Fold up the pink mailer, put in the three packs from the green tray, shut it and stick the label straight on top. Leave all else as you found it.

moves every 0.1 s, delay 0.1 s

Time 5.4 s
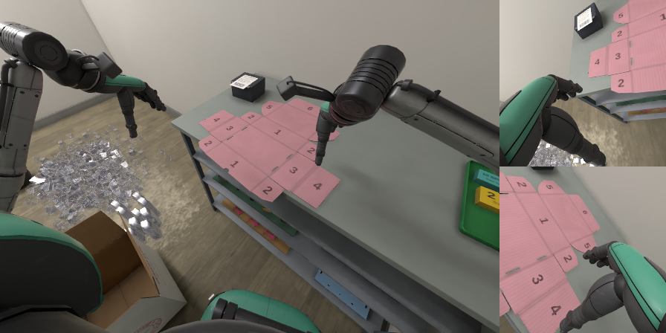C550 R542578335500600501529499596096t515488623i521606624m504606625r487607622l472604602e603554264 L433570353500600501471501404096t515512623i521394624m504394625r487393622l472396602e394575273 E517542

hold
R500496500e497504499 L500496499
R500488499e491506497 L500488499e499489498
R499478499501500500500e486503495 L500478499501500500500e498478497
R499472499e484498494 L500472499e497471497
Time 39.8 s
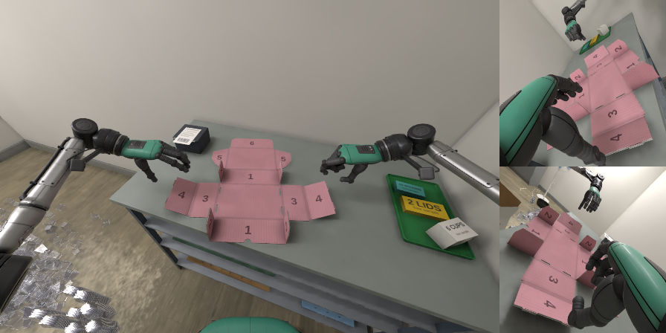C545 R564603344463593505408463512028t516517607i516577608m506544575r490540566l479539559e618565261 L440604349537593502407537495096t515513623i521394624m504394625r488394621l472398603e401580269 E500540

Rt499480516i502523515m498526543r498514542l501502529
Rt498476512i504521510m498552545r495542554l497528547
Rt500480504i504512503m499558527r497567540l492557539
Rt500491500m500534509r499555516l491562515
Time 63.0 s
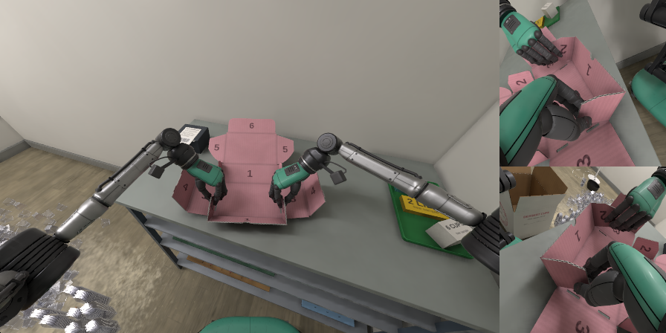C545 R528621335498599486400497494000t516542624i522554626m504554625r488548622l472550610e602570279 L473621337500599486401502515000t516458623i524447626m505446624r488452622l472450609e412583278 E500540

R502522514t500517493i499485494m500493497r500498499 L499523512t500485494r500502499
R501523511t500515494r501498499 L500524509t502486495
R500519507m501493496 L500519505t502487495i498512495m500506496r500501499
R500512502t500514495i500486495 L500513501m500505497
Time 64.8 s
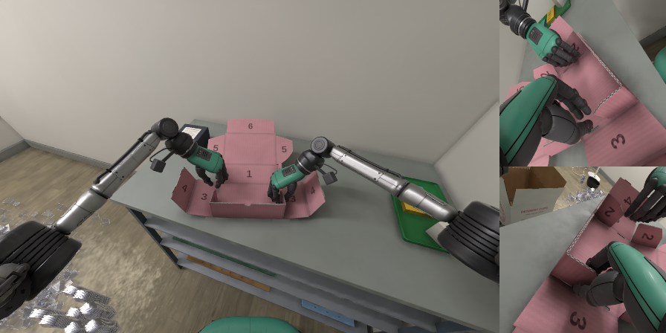C545 R528628341499599486400498494000t515540624i521553626m504554625r488547621l472550610e596572282 L473614353501599511401500511013t515467624i521439625m505439624r488444621l472442609e414580281 E500540

L502490538513500500500t500506500i500495500r500490501
L501499531510500500500r500496500l500494500
L501503518506500500500
hold
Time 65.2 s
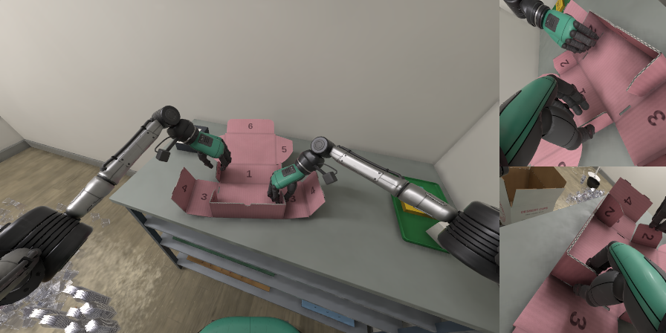C545 R528628340499599486400498494000t515540624i521553626m504554625r488547621l472550610e596572282 L473611366501597525401498511024t515473624i521433625m505434625r488434621l472432609e417578285 E500540

hold
hold
L500502501i500499500l500501500
L499507504t500498500i501500500r500502500l500502500
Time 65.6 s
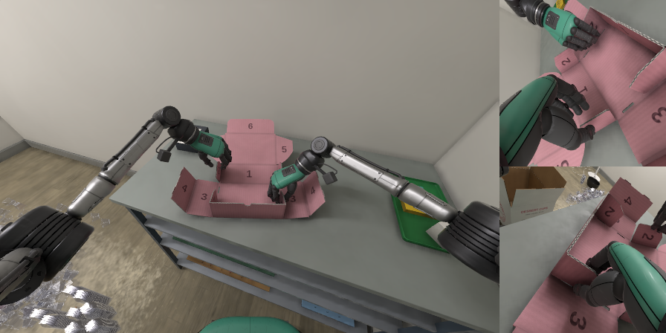C545 R528628341499599486400498494000t515540624i521553626m504554625r488547621l472550610e596572282 L473611366501597526401498511024t515473624i521433625m505434625r488433621l472431609e417578285 E500540

L499513506t501490498i500504499m500503499
L499517507500499500500t501500500i500501500m499500500
L499517507t501491498i500504499m500503499
L499511505t500503501i500499501m500500501
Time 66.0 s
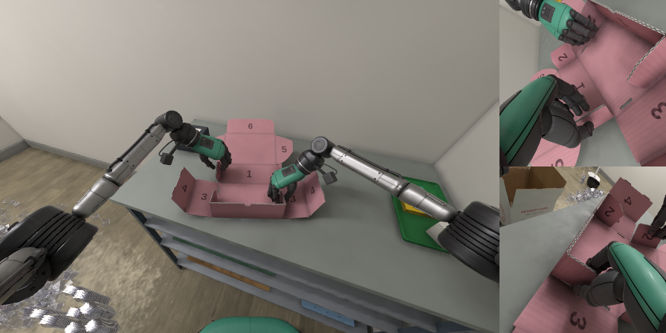C545 R528628340499599486400498494000t515540624i521553626m504554625r488547621l472550610e596572282 L473616368501597526401498510018t516468623i521435625m504435625r488435621l472433609e419578285 E500540

Lt500497500i500501500m500501500
Lt500491497i500505499m500503499
L500501500t499501501i500501500m500503500r500502500l500504500
Lt499500501i500502500m500504500r500505500l500506500
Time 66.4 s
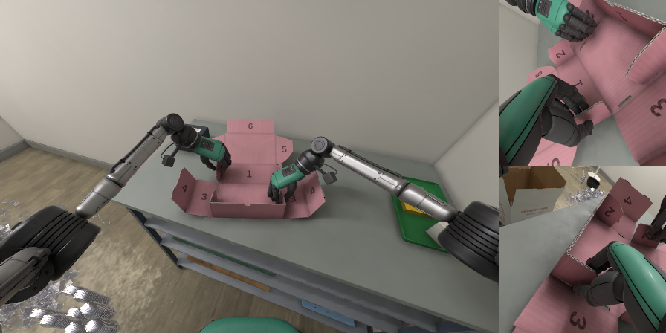C545 R528628341499599486400498494000t515540624i521553626m504554625r488547621l472550610e596572282 L473618369501597526401498510010t516462622i521438624m504437624r488435621l472433609e420579286 E500540

Li500501501m500503501
Lt500498501i500503501m500504501r500505500l501506500
Lt500497500i500503500m500504500r500505500l501506500
Lt500496500i500505500m500505500r500505500l500506500
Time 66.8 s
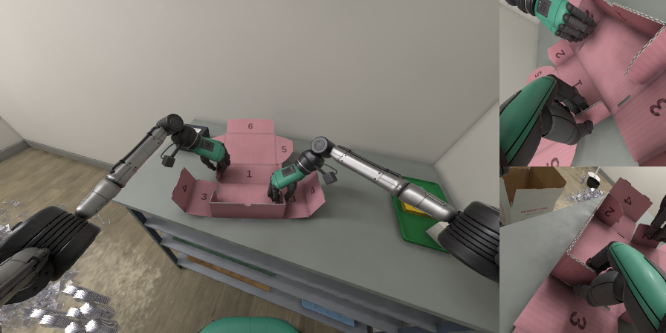C545 R528628341499599486400498494000t515540624i521553626m504554625r488547621l472550610e596572282 L473618369501597526401498510008t515464624i521440625m504442626r488442622l473442610e420579286 E500540

Lt500496500i500505500m500506500r500505500l500505500
Lt500496500m500505500r500505500
Lt500496500i500505500m500504500r500504500
Lt500499500i500502500m500502499r500504500l500503500
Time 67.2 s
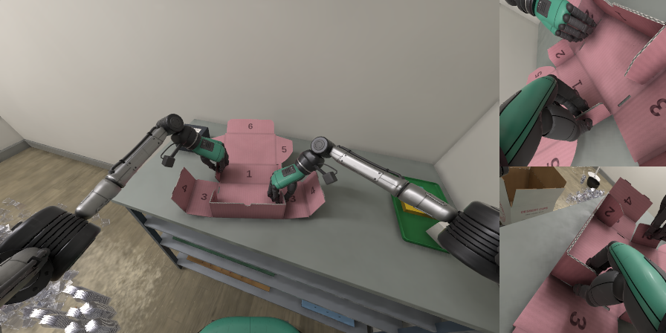C545 R528628341499599486400498494000t515540624i521553626m504554625r488547621l472550610e596572282 L473618369501597526401498510001t515461625i521445626m504447626r488448622l472447610e420579286 E500540

Lt501488496i499506498m500504498r500504500
Lt503478490i499510495m500506496
L500500500501499500500t504471486i499513494m500508496r501504498
L500500496507499500500r501506497
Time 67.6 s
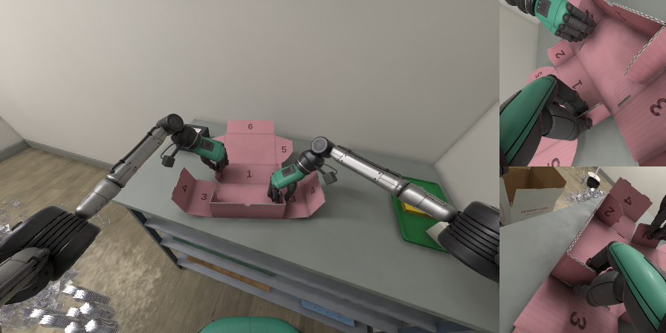C545 R528628340499599486400498494000t515540624i521553626m504554625r488547621l472550610e596572282 L473618369501596526401498510000t515460624i521447625m503447626r487449623l472449610e419579285 E500540

L499501492514500500500i499514494m501509496l500502500
L499501489518500499500r501506497
L499501489519500499500
L500502489519499500500t503473487
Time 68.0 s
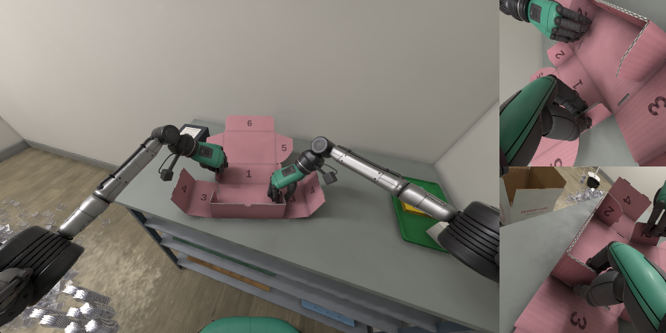C545 R528628341499599486400498494000t515541624i521553626m504554625r488547621l472550610e596572282 L473618366501588547400497509000t515459624i520447625m504447626r487449622l472451610e412584275 E500540

L501504489518499500500
L501505489518498501500
L500506490519498501500
L501507490519498501500
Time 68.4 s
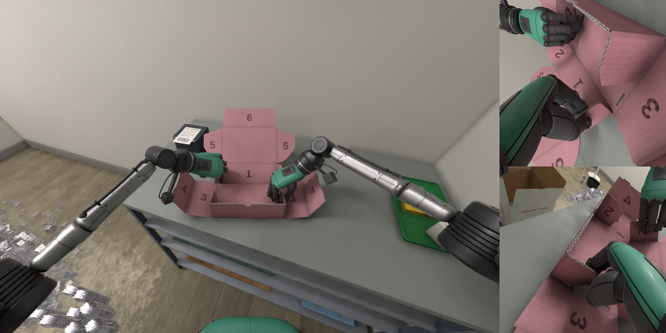C545 R528628341499599486400498494000t515541624i521553626m504554625r488547621l472550610e596572282 L473618362500576565400494507000t515459624i520447625m504447626r487449622l472451610e407587267 E500540

L501508491517498501500
L501506494511498501500
L500505498
hold
